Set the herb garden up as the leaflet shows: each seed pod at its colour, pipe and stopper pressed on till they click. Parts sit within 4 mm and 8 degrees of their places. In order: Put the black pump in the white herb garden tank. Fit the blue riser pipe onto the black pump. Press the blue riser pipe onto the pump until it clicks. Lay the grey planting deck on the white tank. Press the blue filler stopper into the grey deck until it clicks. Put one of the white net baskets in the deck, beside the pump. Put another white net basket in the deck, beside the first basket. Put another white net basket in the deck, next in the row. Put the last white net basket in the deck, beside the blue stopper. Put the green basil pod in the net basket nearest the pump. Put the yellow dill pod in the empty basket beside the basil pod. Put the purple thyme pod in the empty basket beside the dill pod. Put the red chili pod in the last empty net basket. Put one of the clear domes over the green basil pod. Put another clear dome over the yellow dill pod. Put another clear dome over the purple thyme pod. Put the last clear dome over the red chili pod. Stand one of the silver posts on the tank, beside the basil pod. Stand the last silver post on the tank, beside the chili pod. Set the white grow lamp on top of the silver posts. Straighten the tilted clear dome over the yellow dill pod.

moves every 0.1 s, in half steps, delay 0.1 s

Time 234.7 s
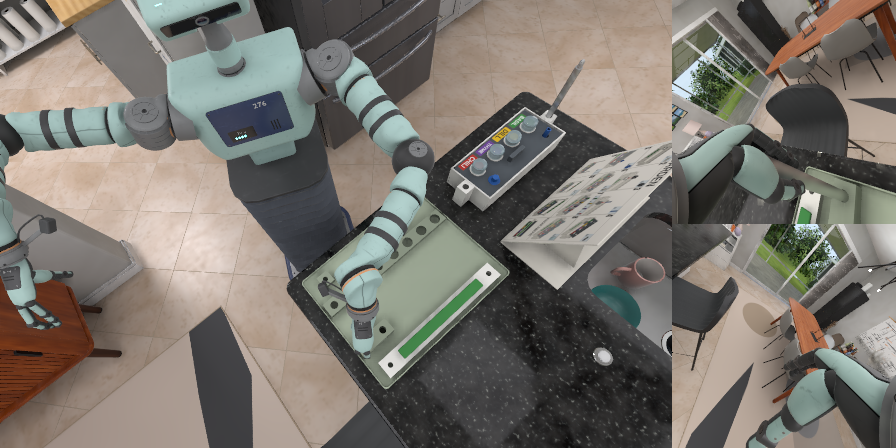C564 R338649290500600499506499400081t513490603i518589604m503590605e297619375 L485700270500600499494501600013t512481605i521456606m505454606e519656360

Lt502481495i498506497m500505497
Lt502478493i498508496m499507496
Lt502479494
Li498508497
Lm500507497
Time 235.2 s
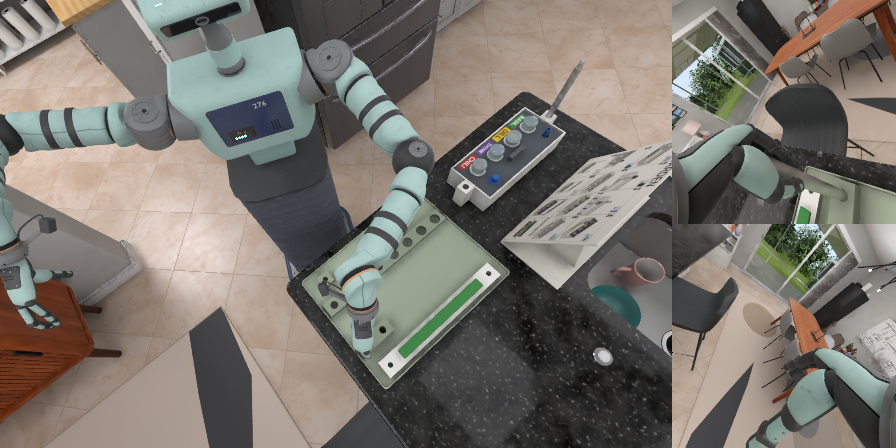C564 R338649290500600499506499400081t513490603i518589604m503590605e297619375 L485700271500600500494500600010t513478605i521457605m504454604e519656360

hold
L502498502
L503490503
L503478503
L502462502
L503450503
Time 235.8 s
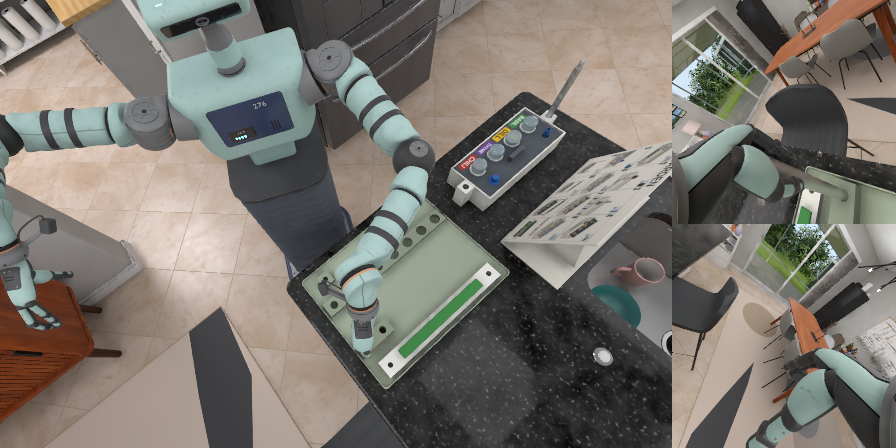C564 R339649290500600500506500400081t513490603i518589604m503590605e297619375 L485698271500600500494500600010t513478605i521457605m505454605e520655360

L503436505
L506430511498498500500e508458500
L521440530500492500500
L538454551500484500500
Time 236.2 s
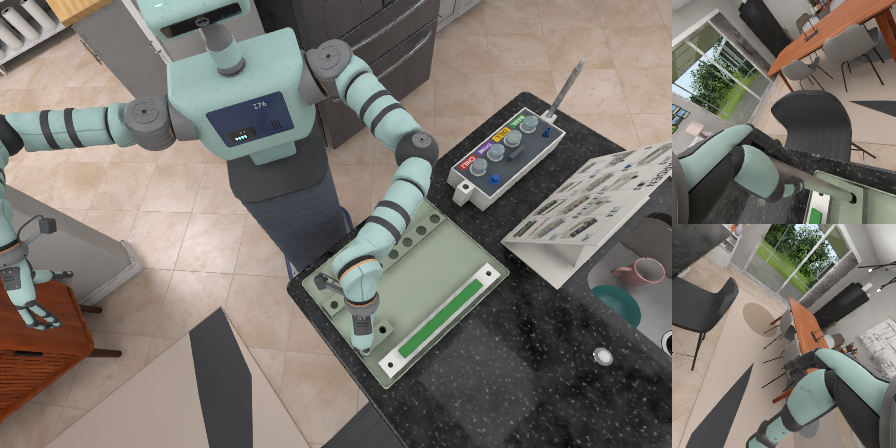C564 R338649290500600499506499400081t513490603i518589604m503590605e297619375 L486686271500600499493501600009t513477605i521457605m505454605e521648360

L554470568500478502500
L563482583500476502500
L566488588502476502500
L566488588502478502500
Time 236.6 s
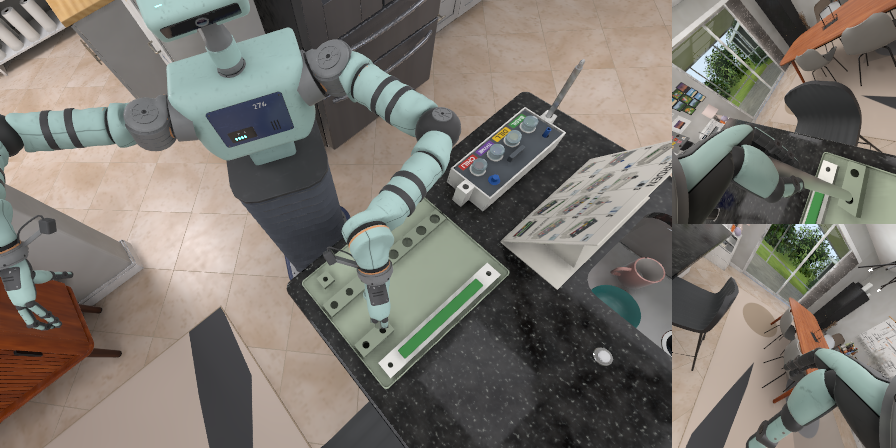C564 R339649290500600500506500400081t513490603i518589604m503590605e297619375 L496679285500600499478501598009t513477605i521457605m505454605e534643370

L566488588502478502500
L566488588502476500500
L566488588502476502500
L566488588502476502500
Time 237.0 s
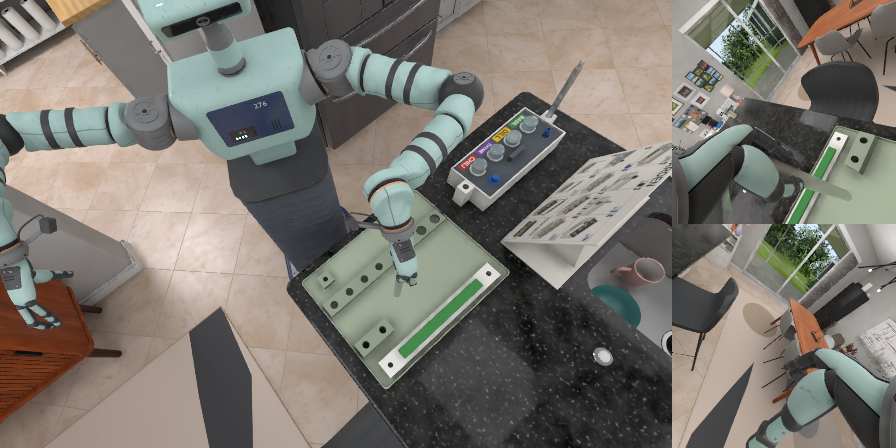C564 R339649290500600499506499400081t513490603i518589604m503590605e297619375 L510677304499600499462501592009t513477605i521457605m505454605e546638387

L566488588502476502500
L566488588502476502500
L566488586502476502500
L566488588504476499500t500480493
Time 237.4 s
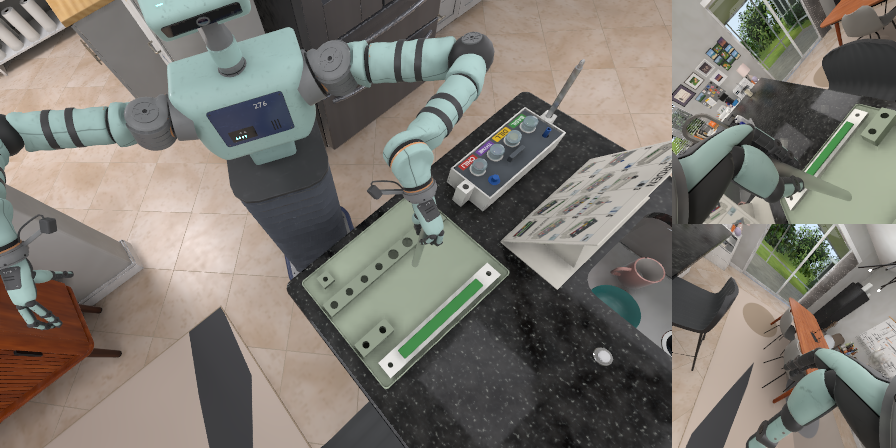C564 R339649290500600499506499400081t513490603i518589604m503590605e297619375 L524674323498600499446500584009t513477605i521457605m505454605e553631408

L566488588502478500500
L566488586502478502500
L564488586502476502500
L564488588502476500500
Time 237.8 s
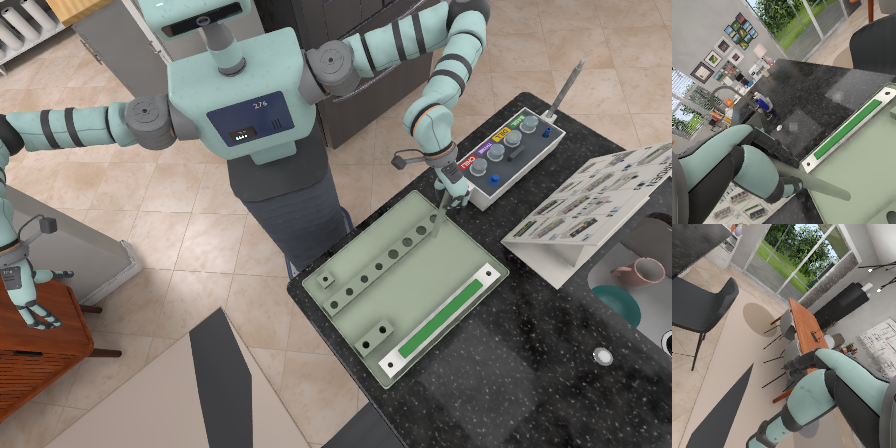C564 R339649290500600499506499400081t513490603i518589604m503590605e297619375 L539672343498600499432499573009t512477605i521457605m505453605e552624430

L564488588502476500500
L564486586502476502500
L563486585502476502500
L563488583500478500500e455478567
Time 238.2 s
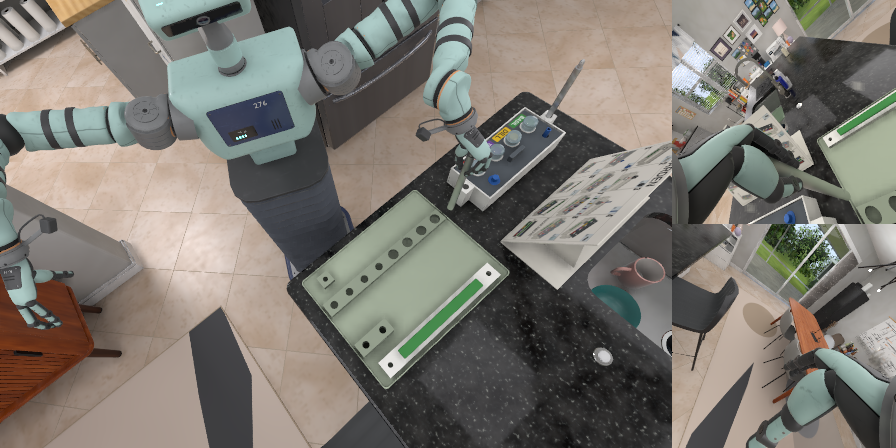C564 R339649290500600499506499400081t513490603i518589604m503590605e297619375 L553670362497600499420498559009t512477604i521457605m505453605e544615450

L554502572500480500500e464488553
L543514556502484500500
L526524533502490500500
L509528512t502481494
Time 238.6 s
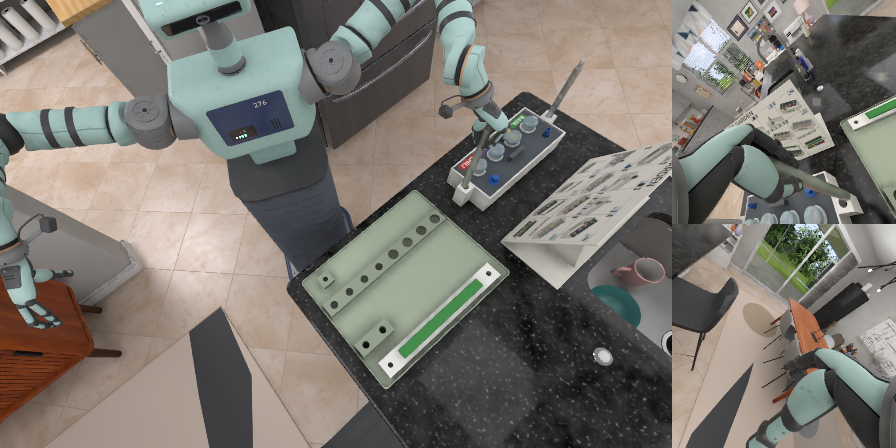C564 R339648291500600499506499400081t513490603i518589604m503590605e297619375 L565671378497600499412498547009t512477604i521457605m505453605e535611462

L502518502
hold
hold
hold
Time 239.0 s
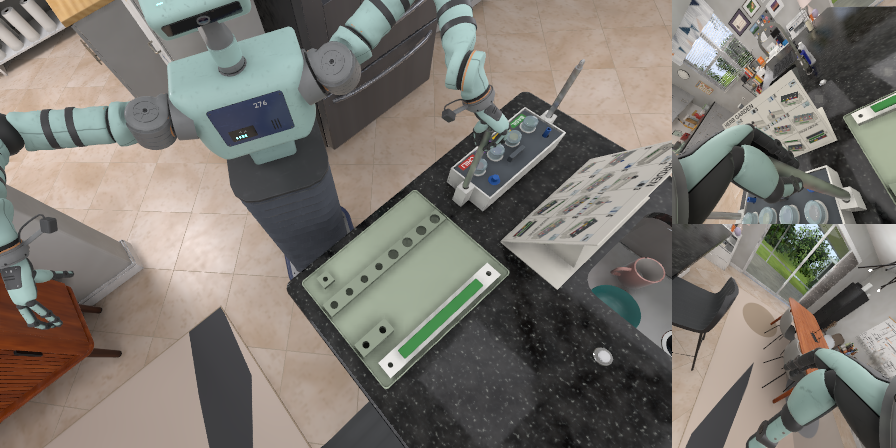C564 R339649290500600499506499400081t513490603i518589604m503590605e297619375 L566676379496600499411497545009t512477605i521457605m505453605e535611462

hold
hold
L500498502
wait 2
L503502503502500498500
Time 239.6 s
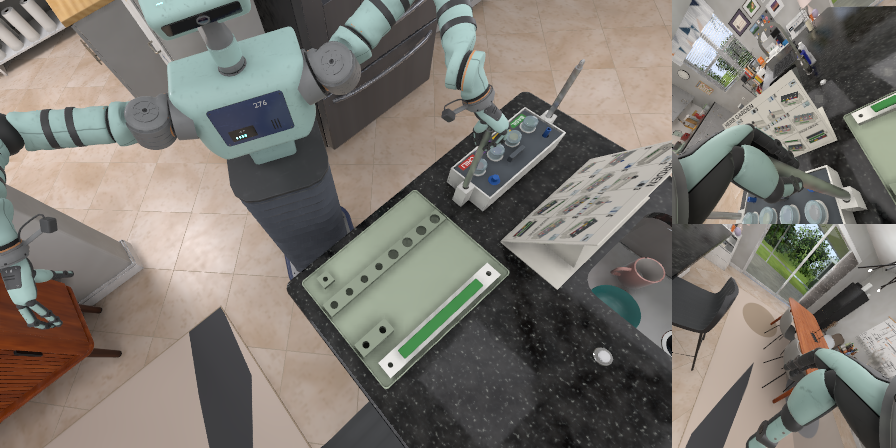C564 R339649290500600499506499400081t513490603i518589604m503590605e297619375 L566676380497600499411497545009t512477605i521457605m505453605e535611462

L503508505503500495500
L503506503
L500502502
hold
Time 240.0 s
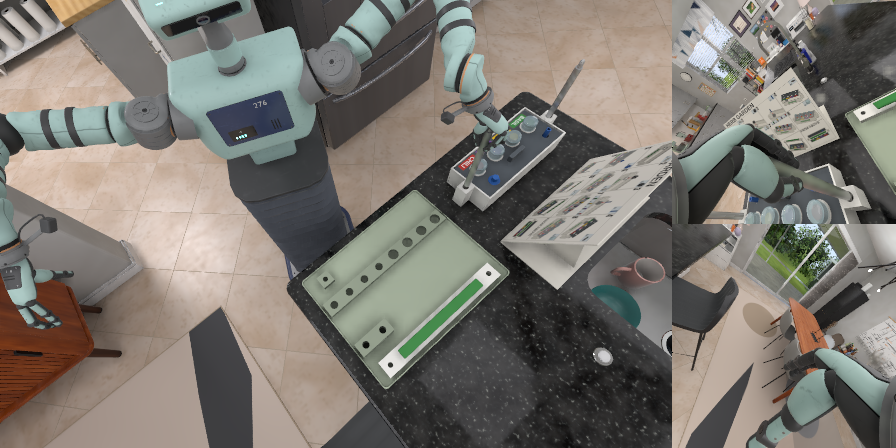C564 R339649290500600499506499400081t513490603i518589604m503590605e297619375 L567677380499600501411499545009t512477605i521457605m505453605e536611461

hold
Lt503481494i496509497
hold
L500498500
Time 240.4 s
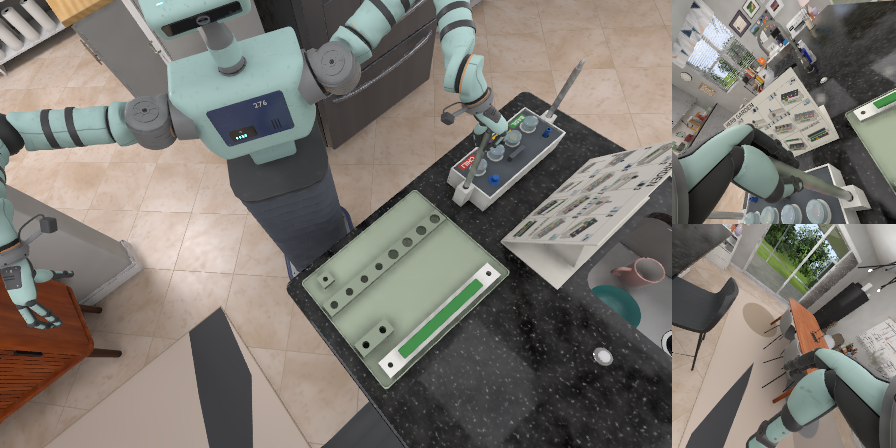C564 R339649290500600499506499400081t513490603i518589604m503590605e297619375 L567677380499600501411499545009t513477605i521457606m505453605e536611461

L500502500
L500508500502500500500
L498512500
L498514500
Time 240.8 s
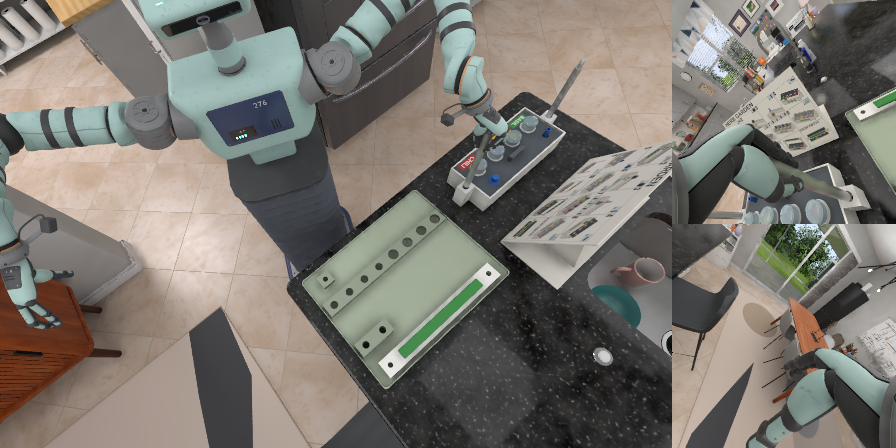C564 R339649290500600499506499400081t513490603i518589604m503590605e297619375 L567679380499600501411498545010t513477605i519456606m505453605e536611460

L500518500
L500524502
L502524502
hold
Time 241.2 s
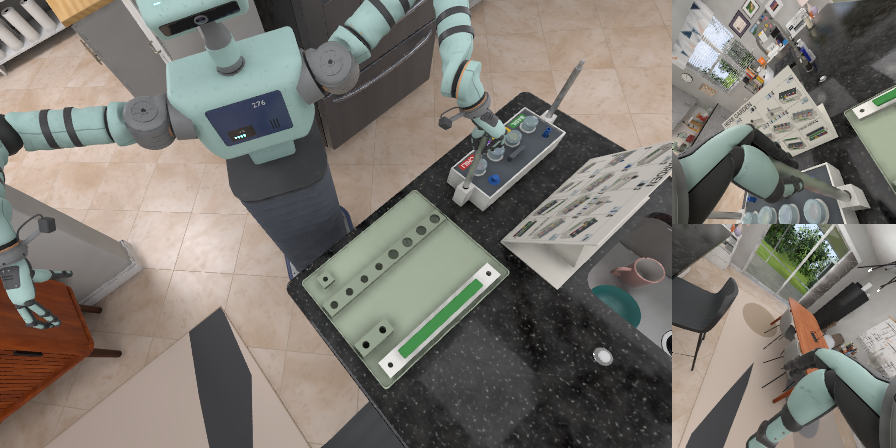C564 R338649291501600499506499400081t513490603i518589604m503590605e297619375 L566680380500600501411499545009t513477605i519457606m505454605e537611460

hold
L508512500
L506502501
L504492501
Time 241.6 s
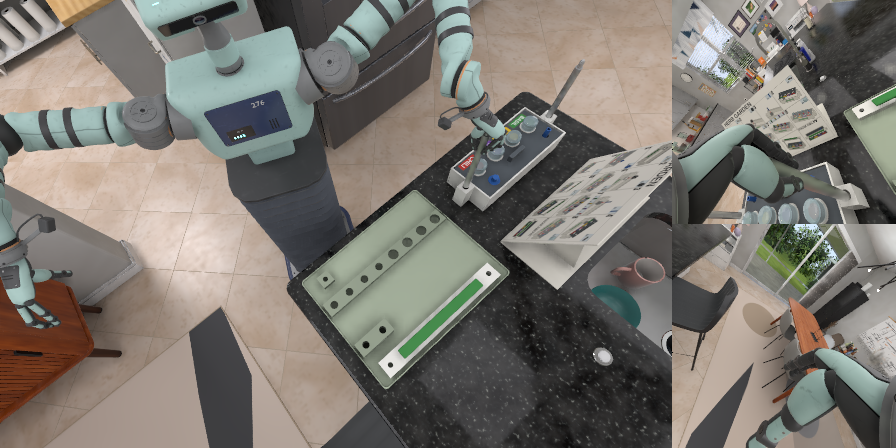C564 R338649291500600499506499400081t513490603i518589604m503590605e297619374 L566680380499600502411499545009t513477605i519456606m505454605e537611459

L502484502
hold
hold
L496494501
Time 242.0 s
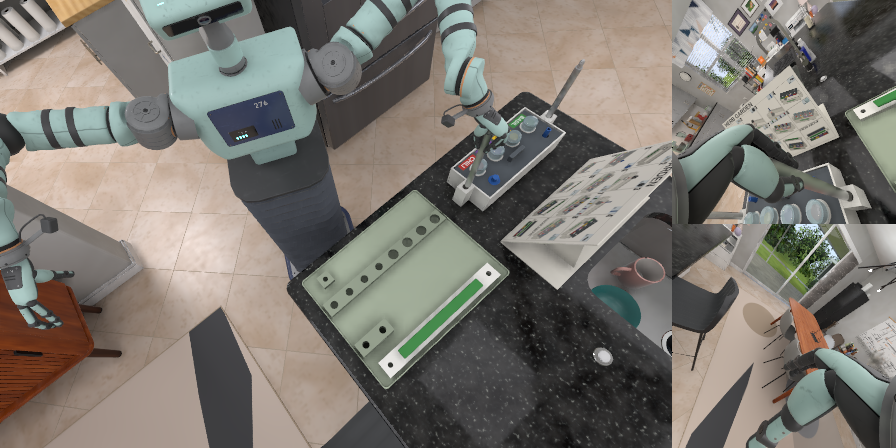C564 R339648290500600499506499400081t513490603i518589604m503590605e297619375 L567679380499600502411498545010t513477605i519456606m505453605e536611460

hold
hold
L500500500498500502500
L498502500
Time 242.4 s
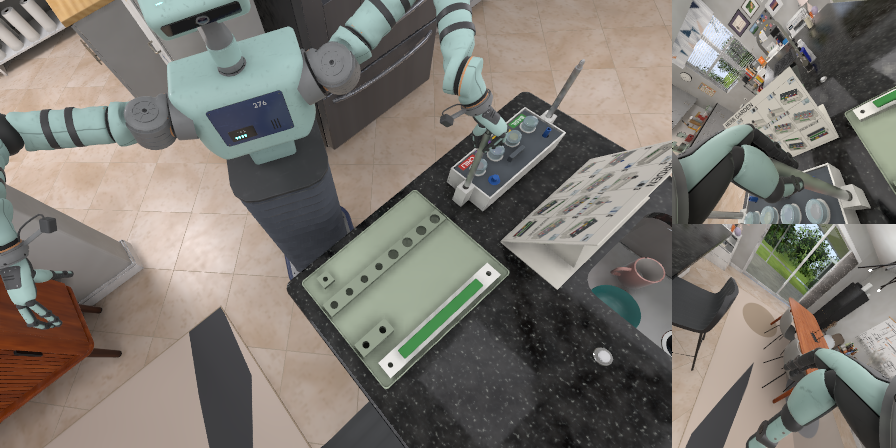C564 R339649290500600499506499400081t513490603i518589604m503590605e297619375 L566678380499600502411498545010t513477605i519456606m505453605e536611460

L498504502t501481494i498509496
L498508502
L498510500
L500510500
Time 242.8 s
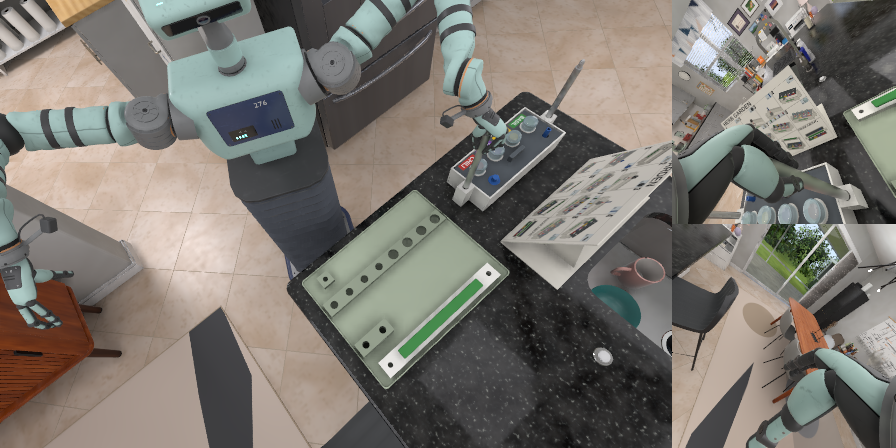C564 R339649290500600499506499400081t513490603i518589604m503590605e297619375 L566680380498600501411498545010t513477605i519456606m505453605e536611460

L500512502
L500514502
L500508500
hold
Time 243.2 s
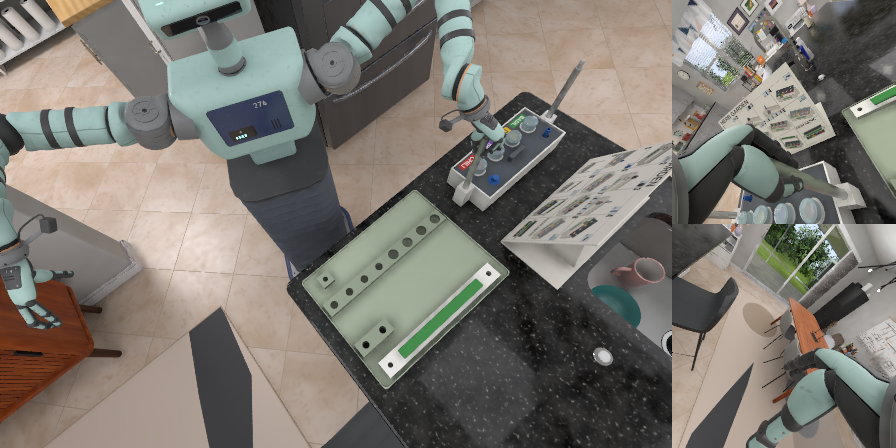C564 R339649290500600499506499400081t513490603i518589604m503590605e297619375 L566683380498600501411498545010t513477605i519456606m505453605e537611459

hold
L500512502
L500528502e511512494
L500536500
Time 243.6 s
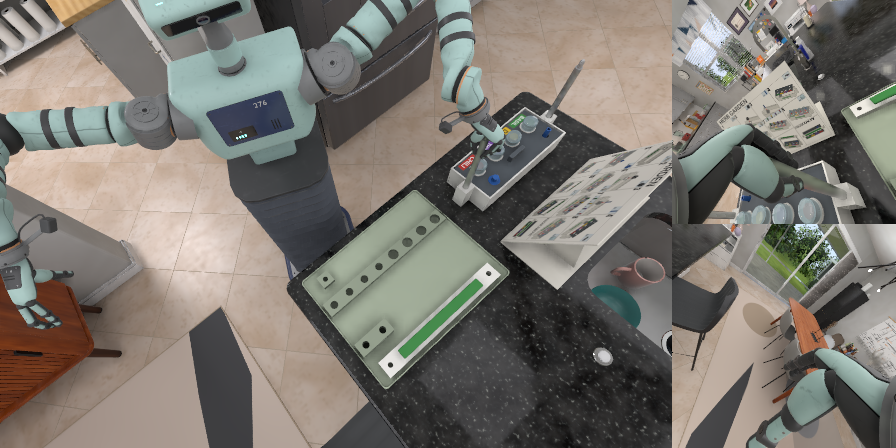C564 R339649290500600499506499400081t513490603i518589604m503590605e297619375 L566685380498600501411498545010t513477605i519456606m505453605e538611458

L500536500
L500530502
L500520502
L498510502
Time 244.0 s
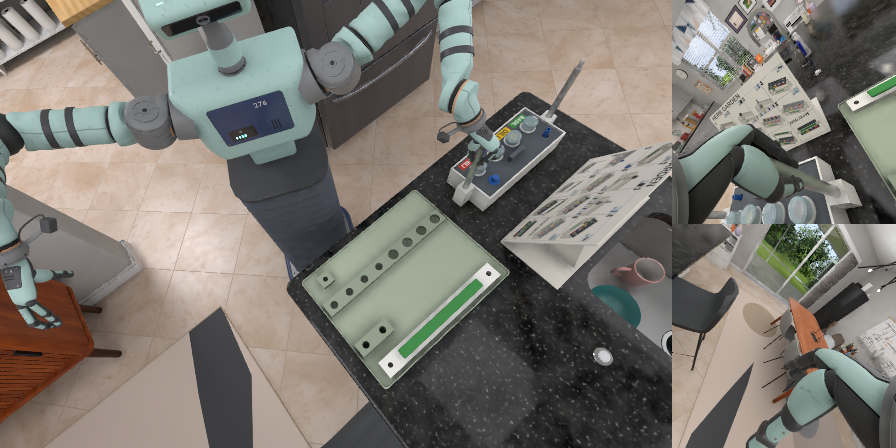C564 R339649290500600499506499400081t513490603i518589604m503590605e297619375 L566693380498600501411498545010t513477605i519456606m505453605e541614456

hold
hold
hold
Lt501486496i499507497m500507497
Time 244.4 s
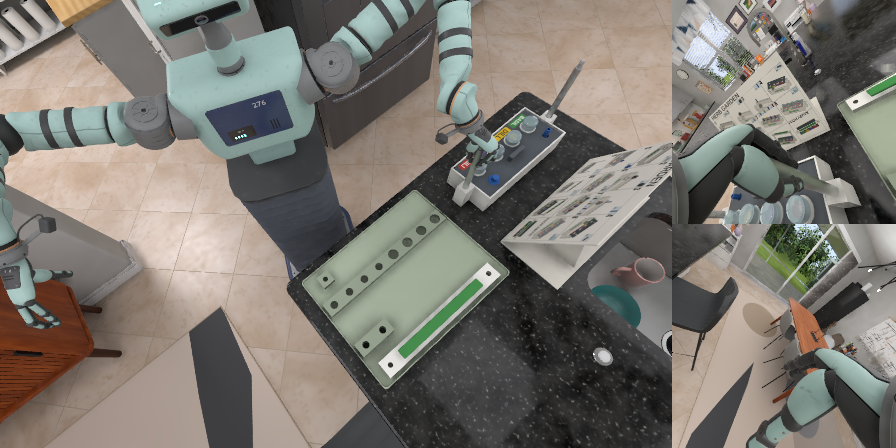C564 R338649290500600499506499400081t513490603i518589604m503590605e297619375 L566694380498600501411498545009t513477605i519456606m505453605e541614455

L502506500500502502500t500495499i500502499m500502499
Lt500501500i500499500m500499500
L500502502500504500500t500501500i500498500m500499500
L502478502t500501500i500498500m500498500
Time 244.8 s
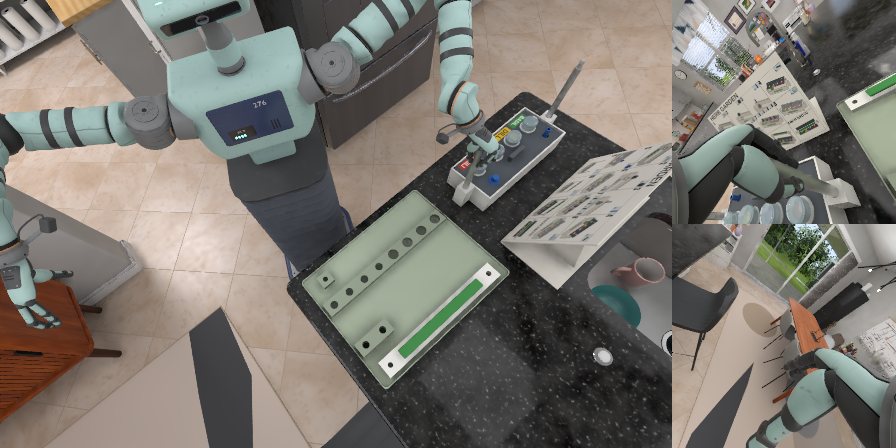C564 R338649290500600499506499400081t513490603i518589604m503590605e297619375 L566694380498600501411497546012t513478605i520455606m505453605e541614455

L502452502t500502500i500498500m500498500
L500432502t500505500i499493500m500493500
L498424500t500509500i500485500m500488500
L496424499t500512500i500481500m500484500
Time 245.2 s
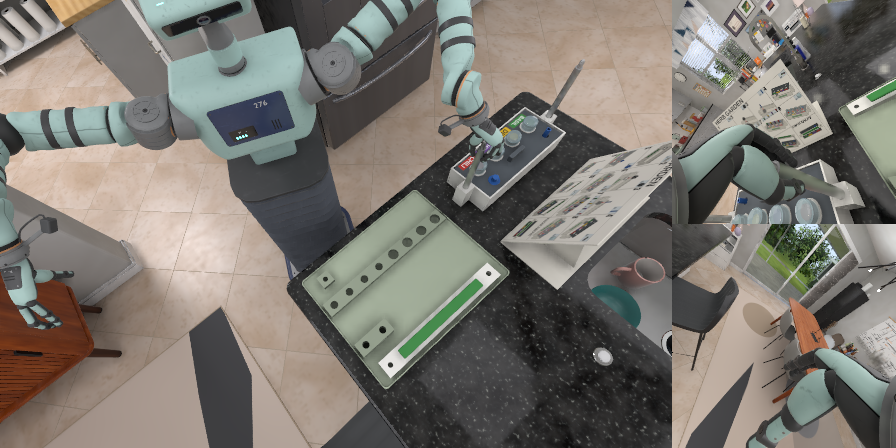C564 R339649290500600499506499400081t513490603i518589604m503590605e297619375 L566685380498600501412497547018t513481605i520452606m505449605e538611459

L494430493t500515500i500480500m500483500e492500512
L488452466498504500500t500512500i500484500m500485500
L480480437498510500500t500506499i500491499
L474508418500512500500t500500499
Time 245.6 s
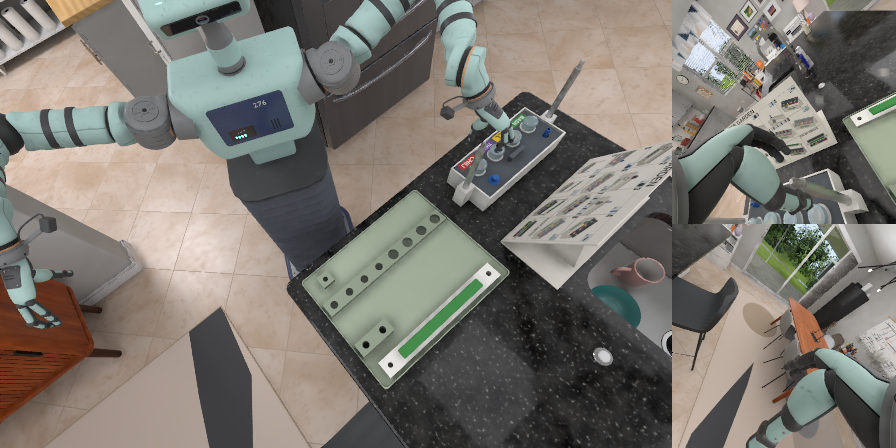C564 R338649291500600499506499400081t513490603i518589604m503590605e297619375 L565671376498600500412498548055t513496605i520429606m505429606e537611460

L470526406500512500500t500499500
L469532404500512498500
L468532407500512498500
L466530407498512498500
